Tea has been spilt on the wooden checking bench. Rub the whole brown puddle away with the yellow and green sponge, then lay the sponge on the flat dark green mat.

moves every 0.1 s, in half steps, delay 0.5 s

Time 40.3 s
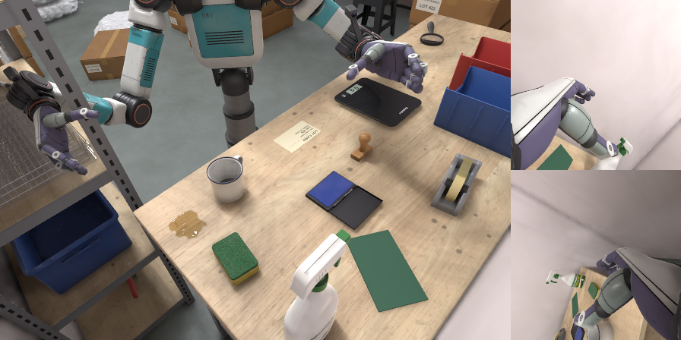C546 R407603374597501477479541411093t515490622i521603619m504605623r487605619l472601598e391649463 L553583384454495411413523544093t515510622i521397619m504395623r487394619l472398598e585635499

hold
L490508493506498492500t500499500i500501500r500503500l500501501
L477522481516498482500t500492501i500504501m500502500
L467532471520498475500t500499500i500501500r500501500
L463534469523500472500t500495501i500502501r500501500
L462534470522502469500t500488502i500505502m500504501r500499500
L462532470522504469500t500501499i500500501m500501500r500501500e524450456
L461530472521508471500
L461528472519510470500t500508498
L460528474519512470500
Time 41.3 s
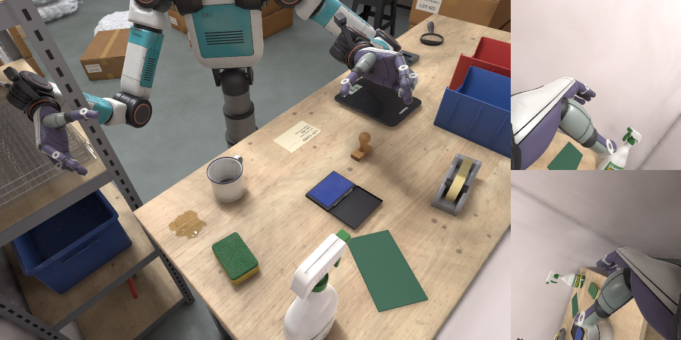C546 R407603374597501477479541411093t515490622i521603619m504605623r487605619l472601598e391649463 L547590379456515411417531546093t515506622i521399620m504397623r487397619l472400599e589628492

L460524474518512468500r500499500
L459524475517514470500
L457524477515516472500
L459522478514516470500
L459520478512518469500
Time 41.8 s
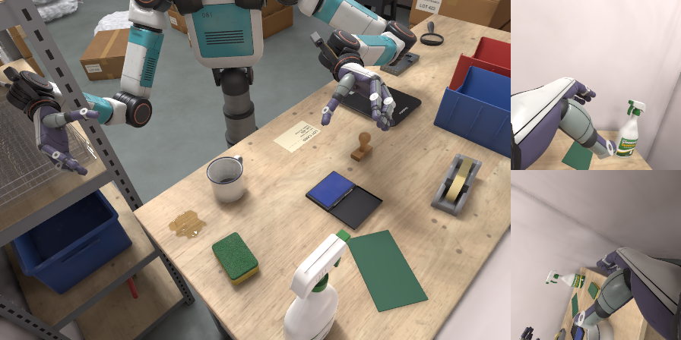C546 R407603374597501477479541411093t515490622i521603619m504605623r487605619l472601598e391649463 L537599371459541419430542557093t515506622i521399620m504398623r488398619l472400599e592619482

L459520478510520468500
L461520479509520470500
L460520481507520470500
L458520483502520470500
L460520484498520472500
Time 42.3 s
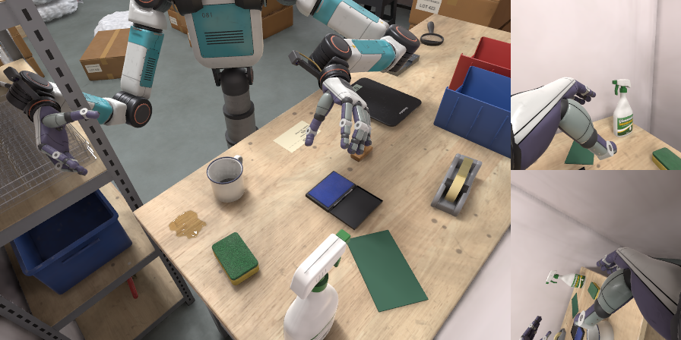C546 R407603374597501477479541411093t515490622i521603619m504605623r487605619l472601598e391649463 L526606365464564432452550572093t515507622i521399620m504398623r487397619l472400599e590617470

L462520485494522471500
L463520483492520470500
L462520485491520471500e486496478
R499498502 L460520487491520471500
L462520488489520470500
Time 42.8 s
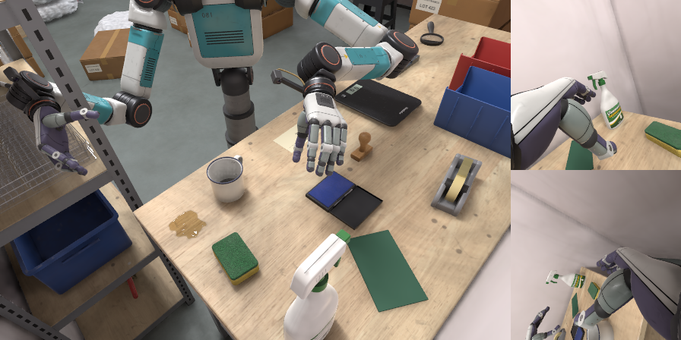C546 R407603374597501477479541411093t515490622i521603619m504605623r487605619l472601598e391649463 L515613360473577442483555582093t515507622i521399620m504398623r487397619l472400599e585615459

L463520486492520470500
L465520487495520469500
L463518486495520469500
L465520487495520469500
L465520487497520470500
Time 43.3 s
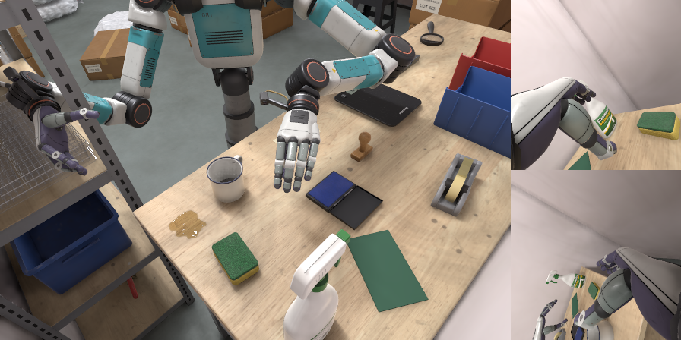C546 R407603374597501477479541411093t515490622i521603619m504605623r487605619l472601598e391649463 L505619355484579440515562577093t515507622i521399620m504398623r487397619l472400599e581615453

L465520487499518470500
L467520488499518470500
L467520488500520468500
L468520490502520470500
L469518488507520470500
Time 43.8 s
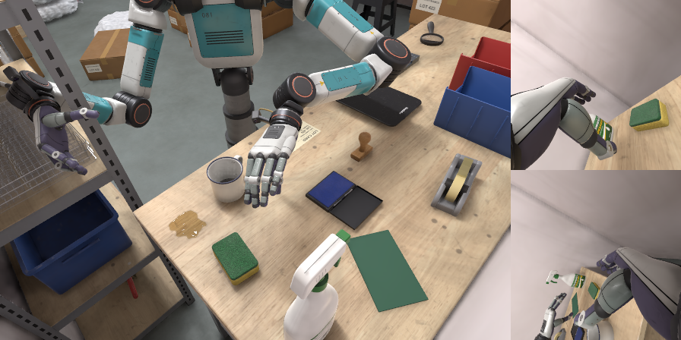C546 R407603374597501477479541411093t515490622i521603619m504605623r487605619l472601598e391649463 L495625351496579438547556568093t515507622i521399620m504398623r487397619l472400599e576613446

L471518489510520473500
L473518490511520471500e472454463
L473520490511522471500e468458465
L472518487507522473500
L471522489504524473500
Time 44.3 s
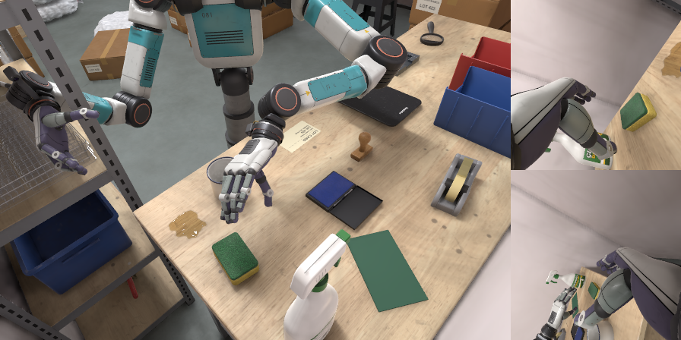C546 R407603374597501477479541411093t515490622i521603619m504605623r487605619l472601598e391649463 L487631347508579439573538557093t515507622i521399620m504398623r487397619l472400599e570608438

L470524491501526474500
L479516492500518480500
L492506497499508492500
hold
L502500504500500500500
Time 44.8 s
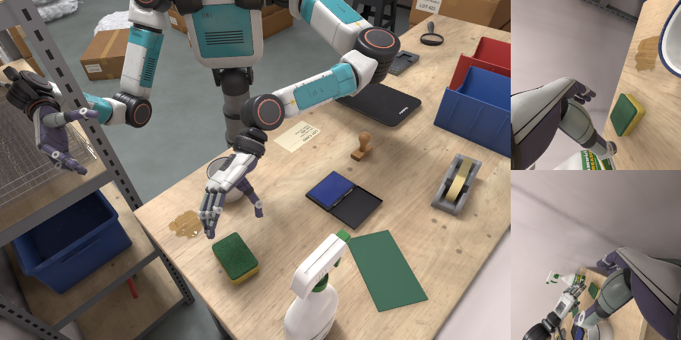C546 R407603374597501477479541411093t515490622i521603619m504605623r487605619l472601598e391649463 L479636344517580443590511543093t515507622i521399620m504398623r487397619l472400599e561598428

R499500502 L497500500
hold
L502512494
L508534481496500499500
L512554469494500498500
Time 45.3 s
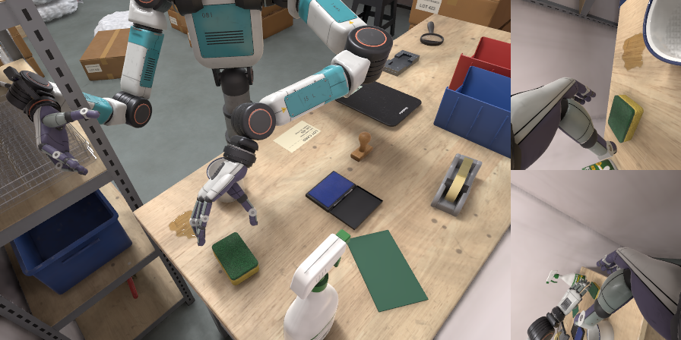C546 R407603374597501477479541411093t515490622i521603619m504605623r487605619l472601598e391649463 L476639343520578441595500532093t515507622i521399620m504398623r487397619l472400599e556595425

L515564462492500497500t500499500
R500498500 L514560466492500497500t500495500i500503501m500504500r500504500l500503501
L509546477494500498500t500492500i500507502m500507500r500507500l500505503
L505526486t500489500i500509502m500510500r500510500l500507503
Lt500489500i500510502m500511500r500510500
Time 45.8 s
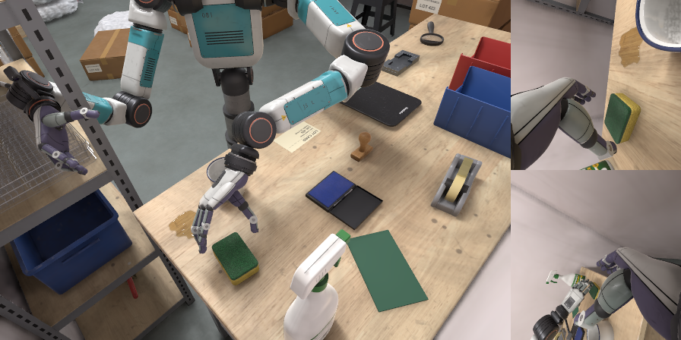C546 R407603374597501477479541411093t515490622i521603619m504605623r487605619l472601598e391649463 L477645340521577439595500532093t515507622i521399620m504398623r487397619l472400599e555597425

Lt500489500i500510501m500511500r500511500l501505502
Lt500490500i500510501m500511500r500511500l501504502
Lt500491500i500511500m500511500r500511500
Lt500492500i500512500m500511500r500511500l500505502
Lt501493500i500513500m500512500r500511500l500507502
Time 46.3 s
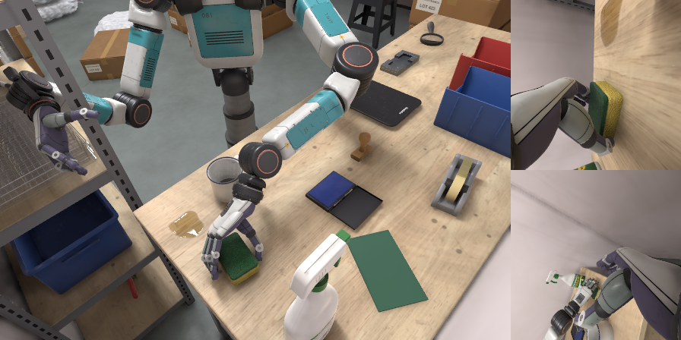C546 R407603374597501477479541411093t515490622i521603619m504605623r487605619l472601598e391649463 L479657333522574436595500532077t515498622i521407622m504406623r488405620l472406602e550604425

Lt501504500i500513500m500511500r500510500l500509503
R500498503 L502498501t501493499i500506500m500502499r500504500l500510502
Lt501480497i499509499m500504498r500503500l500511502
Lt502471495i499512498m500505498r500502500l500509501
Lt502475495i499513498m500507498r500503500l500507501
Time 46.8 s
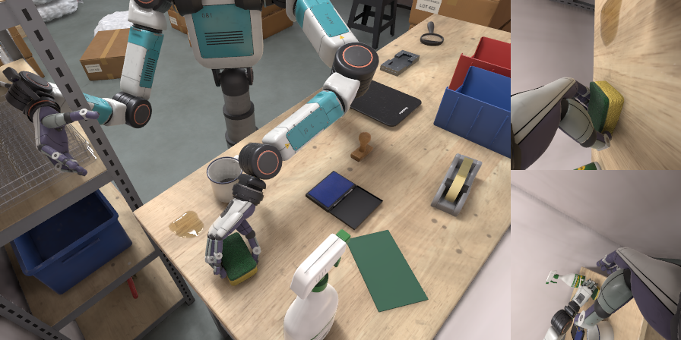C546 R407603374597501477479541411093t515490622i521603619m504605623r487605619l472601598e391649463 L479657332522574436595500532055t514490622i521419623m504422623r488422620l472412605e550604424

Lt502478495i500513498m500507499r500504500l500505500
R501500498 L500498500t502480495i500513498m500508499r500505500l500505500
R500500500 L499498502t502481495m500508499r500505500l500505500
Lt502481495i500512498m500508499r500505500l500504500
Lt502481495i500512498m500508499r500504500l500504500
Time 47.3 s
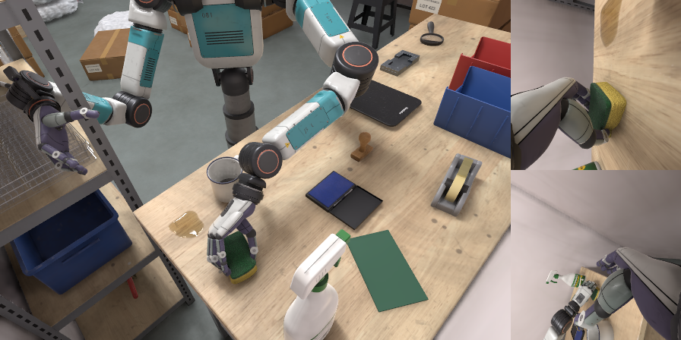C546 R407603375597501477479541411093t515490622i521603619m504605623r487605619l472601598e391649464 L479657333522574436595500532039t515482621i521428623m504428622r488430620l472427608e550604425

Lt503480495i500512498r500504499
L500498500i499512498m500507498r500504499l500503500
L499486502t503483496i499511498r500504499l500503500
L494470505500498500500t502488498i500509499m501506499r500504500l500504500
L475456514500488500500t501491498i500507499m501505499r500504500e491486491
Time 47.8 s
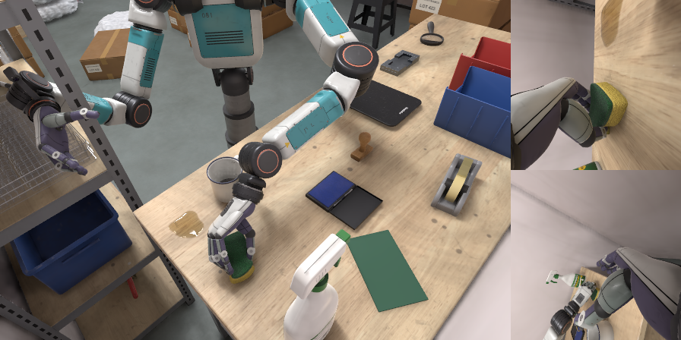C546 R407603374597501477479541411093t515490622i521603619m504605623r487605619l472601598e391649463 L479656333522574436595500532028t514477621i521434622m504434622r488436620l472434608e550604425

L453450525500478500500t501492498i500506499l501503500e475490487
L435460532500470500500t501491498m500504499r500503500
L430478536500466500500t501491499i500505499
L428496539498464499500t501491499i500504499
L427506541498464499500t501491499m500503499
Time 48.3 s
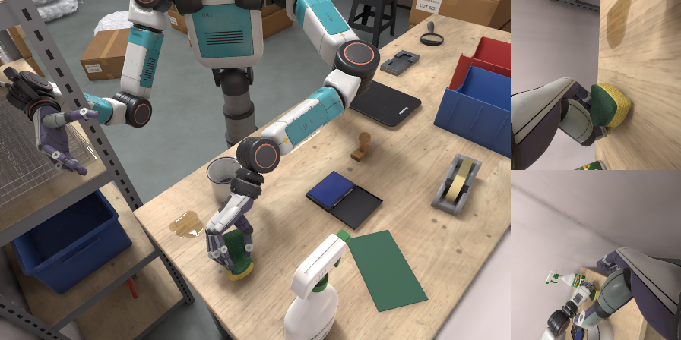C546 R407603374597501477479541411093t515490622i521603619m504605623r487605619l472601598e391649463 L478652333523574437594500534028t514478622i521435623m504436623r487440620l472439608e550603424

L428520539500464500500
L434532537500466500500t501491498i500505499
L454540526498476499500t501491499
L474540516498488499500
L490524507
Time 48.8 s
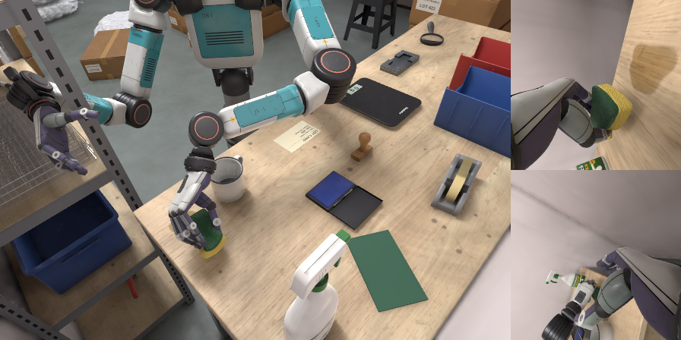C546 R407603374597501477479541411093t515490622i521603619m504605623r487605619l472601598e391649463 L461646343541574446580500560033t514484623i521434623m504437623r487443620l473442608e537605420

L498508503500498500500
Li500504500
hold
hold
hold
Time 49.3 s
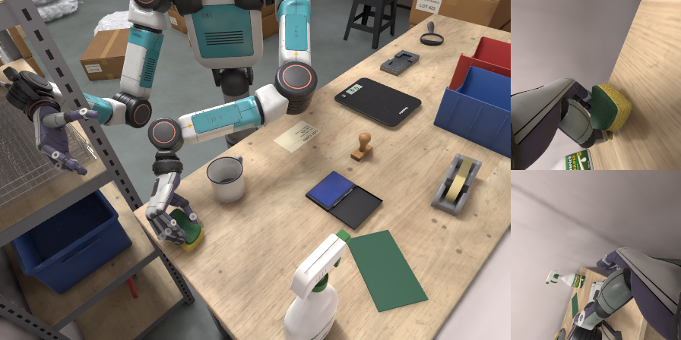C546 R407603374597501477479541411093t515490622i521603619m504605623r487605619l472601598e391649463 L449655350552573456564500577036t513486623i521434623m504436623r487443620l473442608e516612421

hold
L500504500
L500512497
L490510500
L476504503
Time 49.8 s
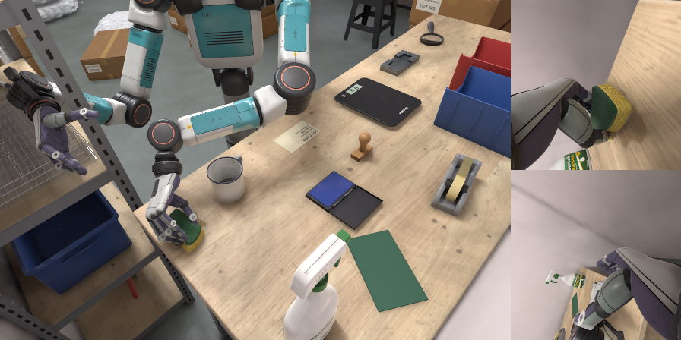C546 R407603374597501477479541411093t515490622i521603619m504605623r487605619l472602598e391649463 L448655351552573457564500577037t513486623i522433623m504436623r487443620l473442608e515612421

L472502512
L477502525
L493504537
L507504545
L521504542
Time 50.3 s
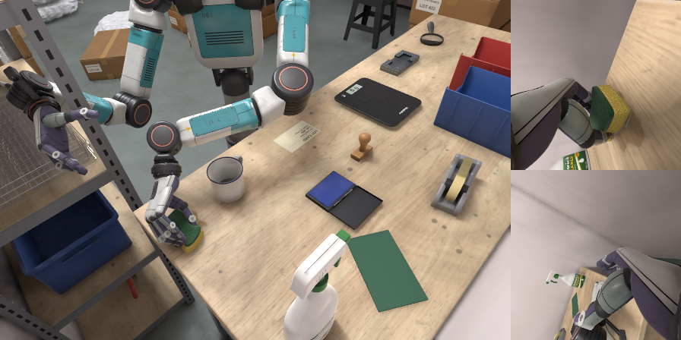C546 R407603374597501477479541411093t515490622i521603619m504605623r487605619l472601598e391649463 L447657350552573457564500577037t512487623i522434623m504436623r487443620l473442608e514613422

L532504535
L537506524
L537506510
L530506492
L523506477
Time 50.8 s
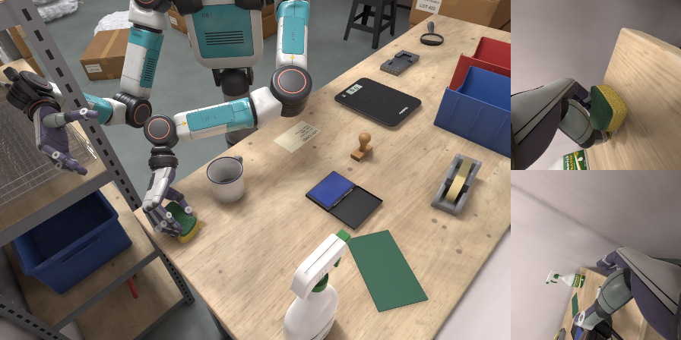C546 R407603374597501477479541411093t515490622i521603619m504605623r487605619l472601598e391649463 L445657358552573456564501577037t512487623i522433623m504436623r487443620l473442608e513615422

L510504465
L499506457
L483506458m500503500
L470504466
L465504480
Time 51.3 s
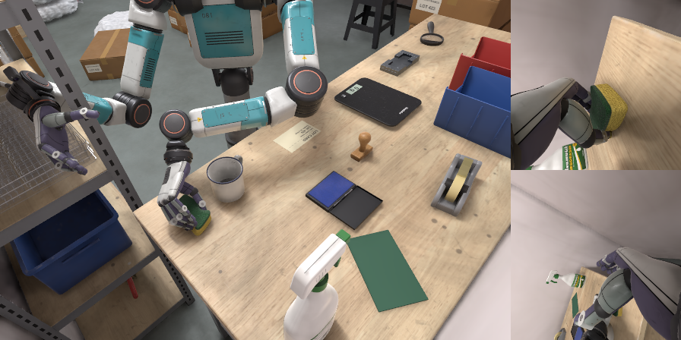C546 R407603375597501477479541411093t515490622i521603619m504605623r487605619l472601598e391649463 L452657361552574456564501577036t513486623i522433623m504436623r487443620l473442608e522616423

L466504496
L473504510
L483504524
L496504534
L508504537
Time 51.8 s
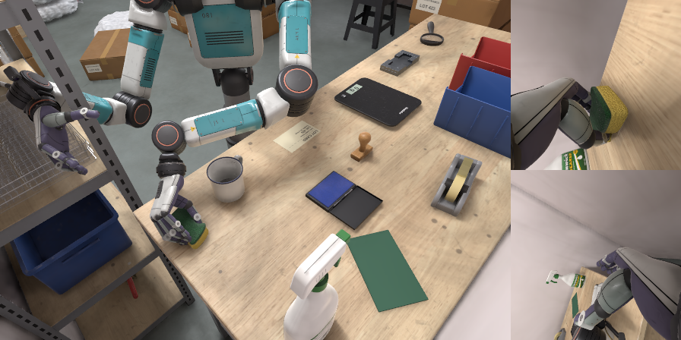C546 R407603375597501477479541411093t515490622i521603619m504605623r487605619l472601598e391649463 L449658351553573457564500577037t511488623i521435623m504437624r487443620l473442608e516615422

R500498500 L518506533
R500498500 L521506525
L518506516
hold
R500500500
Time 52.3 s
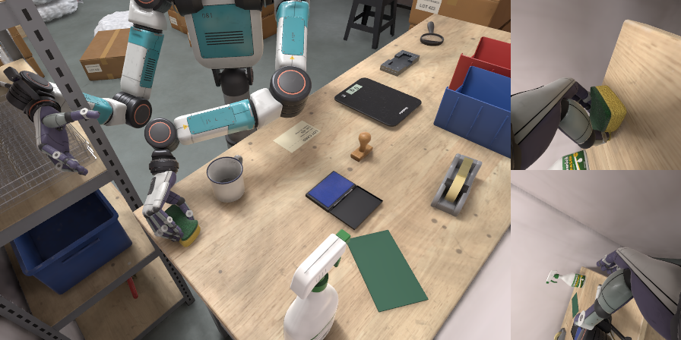C546 R407603374597501478479541411093t515490622i521603619m504605623r487605619l472601598e391649463 L445657355552573456564500577037t511487623i521434623m504436624r487443620l473442608e513615423

hold
R503500500
L506488502
L510466500502502501500
L523438495500504500500
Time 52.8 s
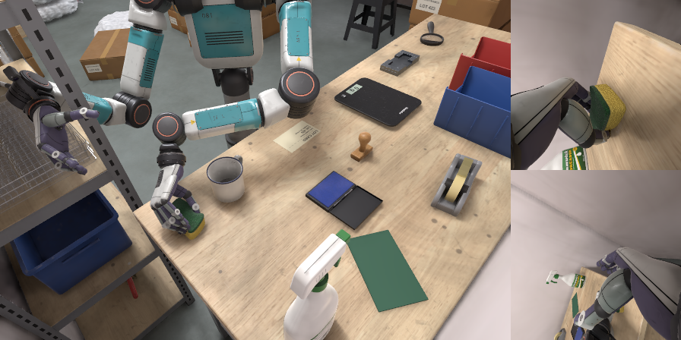C546 R407603374597501477479541411093t515490622i521603619m504605623r487605619l472601598e391649463 L448658359552573456564501577037t512486623i521433623m504436624r487443620l473442608e518617423

L537418490500506500500e545458485
L559418483500512500500
L578430477500516500500
R500498503 L592448475500518500500
L599460472500520500500
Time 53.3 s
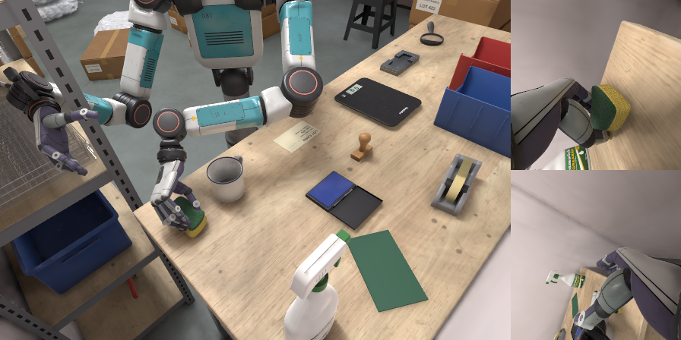C546 R407603374597501477479541411093t515490622i521603619m504605623r487605619l472602598e391649463 L450653359551574456565500576037t513486623i522433623m504436624r487443620l473442608e520616423

R500498500 L605474467500520500500
L606486465500520500500e599474534
L608494466500520500500
L608498466500520500500
R500500500 L608506466502520501500
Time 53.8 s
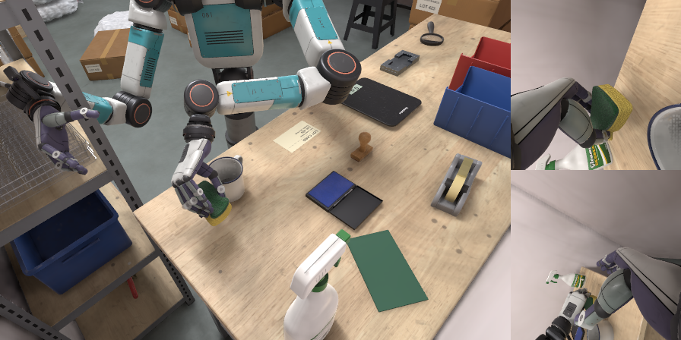C546 R407603375597501477479541411093t515490622i521603619m504605623r487605619l472602598e391649464 L469634354545574449575501567037t513486623i522433623m504436624r487443620l473442608e539606422

R499500502 L606510468502520501500
L604514468500522500500
L604520468500522500500
R500500500 L604526468500520500500
L604528468500520500500
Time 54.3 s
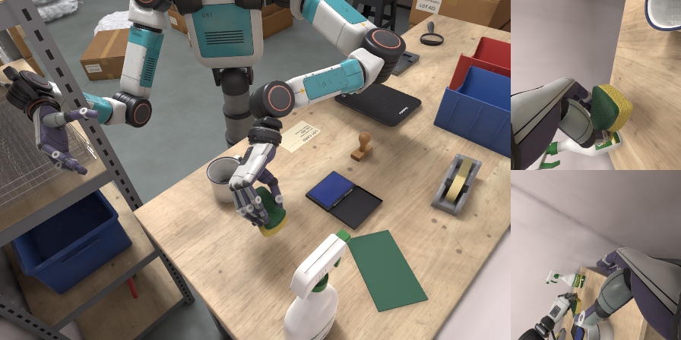C546 R407603374597501477479541411093t515490622i521603619m504605623r487605619l472602598e391648463 L498632344534574442586500551037t513486623i522433623m504436624r487443620l473442608e565600432

L601534469500520500500
L598540469498520499500
L589550472498518499500
L576556476500516500500
L553554484500512500500
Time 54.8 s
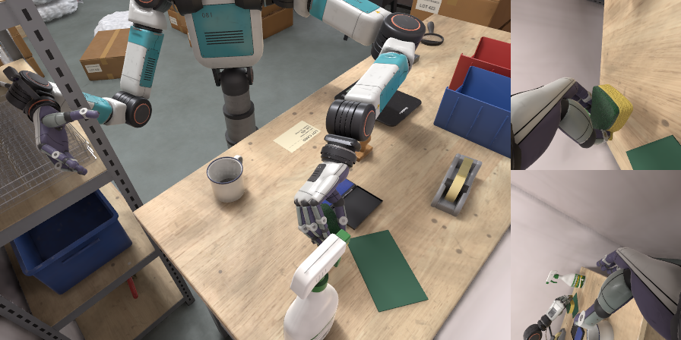C546 R407603374597501477479541411093t515490622i521603619m504605623r487605619l472602598e391649463 L527638335522574437594500533037t513486623i522433623m504436624r487444620l473442608e578596441

L530544492500506497500
L512526497500502497500
L503510500
hold
hold
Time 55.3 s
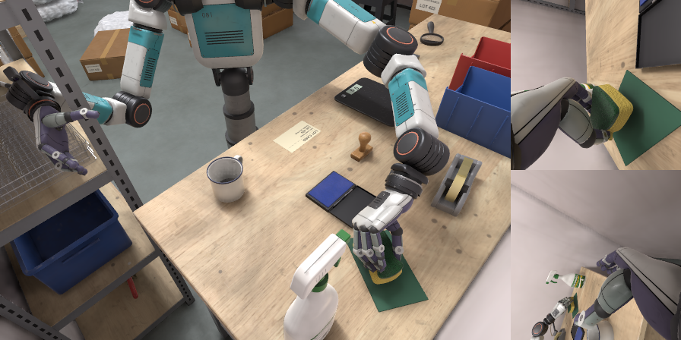C546 R407603374597501477479541411093t515490622i521603619m504605623r487605619l472602598e391649463 L551652327510574434599501517037t513486623i522433623m504436624r487444620l473442608e573605439

hold
Lt502493499i499500500m500498499r500494501l499495501
Lt502504500i500486500m500486500r499478502l497480500
Lt502514500i500475499m500473500r500464501l498467495
Lt502512499i500477498m500471498r501470500l500472495
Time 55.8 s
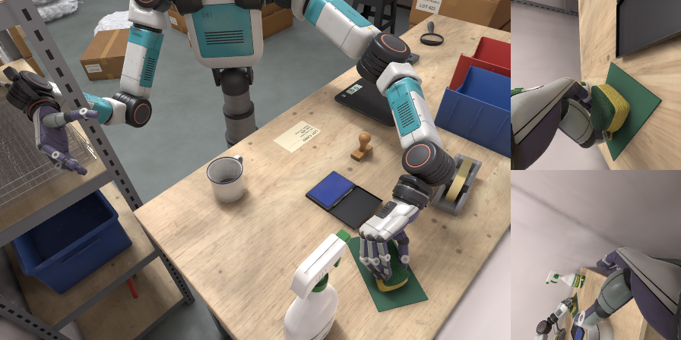C546 R407603374597501477479541411093t515490622i521603619m504605623r487605619l472602598e391649463 L553655326510574433599500516037t513486623i522433623m504436624r487443620l473442608e571606438

Lt502512498i500479496m500479498
Lt501506498i500489497m500491498r500490498l502492497
Lt500502499i500497499r500494498l501494498
hold
L500484503
